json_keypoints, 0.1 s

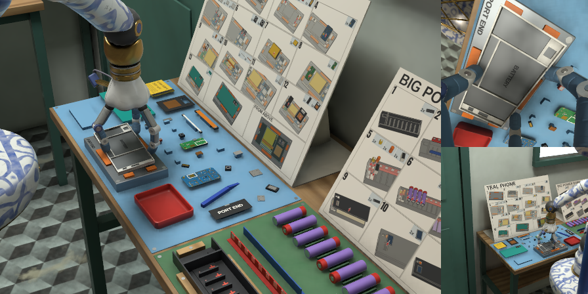R 416 -29 43, -1 0 -100, 100 -6 -1, 88, tips 0 -54 146, 43 26 147, -45 27 147. Base. Camera 40 -1073 717, 42 74 -53, 87 -49 0
{"arm": {"points": [417.0, -28.5, 163.3, 361.5, -25.5, 44.0, 469.6, -31.8, 42.7], "thumb": [0.0, -53.5, 146.2], "index": [43.0, 26.1, 146.7], "middle": [-44.9, 27.3, 146.6]}, "base": [0.0, 0.0, 0.000]}

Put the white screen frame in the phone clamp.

{"arm": {"points": [415.2, -33.3, 161.1, 361.6, -31.8, 41.4, 467.4, -35.4, 40.8], "thumb": [0.0, -52.5, 146.2], "index": [43.0, 24.1, 146.7], "middle": [-44.6, 25.5, 146.6]}}
